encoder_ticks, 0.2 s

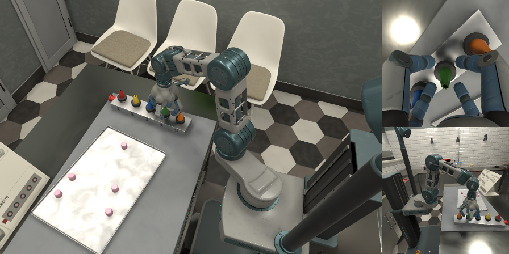R joints 34 -10 9 114 0 57 -109, 501 -235 85, 0 0 -100, 10 100 0, 53, tips 0 -37 158, 37 0 157, 0 36 157, -37 0 158. Torso joints 583. Base. Camera 228 496 993, 13 -59 -79, -96 -28 5
2440,1937,2148,3348,2050,2696,805,53,0,-37,158,37,0,157,0,36,157,-37,0,158,583,0,0,2048

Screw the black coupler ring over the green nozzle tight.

2485,1871,2160,3348,2050,2683,523,54,0,-37,158,37,0,157,0,36,157,-37,0,158,583,0,0,2048
